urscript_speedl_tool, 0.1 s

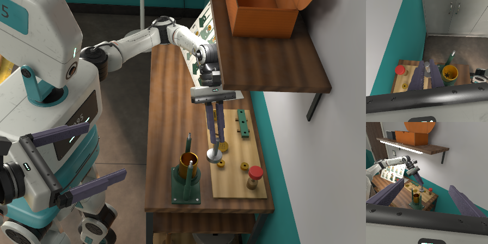R -122 619 487, 74 27 62, 63 7 -78, 128. L 169 904 780, 16 77 -62, -97 0 -25, 15. Base. Camera 1154, 5 73 68, 100 -7 0

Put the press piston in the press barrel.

speedl(in_tool([0.000, 0.000, 0.000, 0.00, 0.00, 0.00]), a=5) # right
rq_move(0) # right
speedl(in_tool([0.024, 0.189, -0.050, -0.51, -0.04, 0.49]), a=5) # left
rq_move(254) # left
set_base([0.000, 0.000, 0.00])
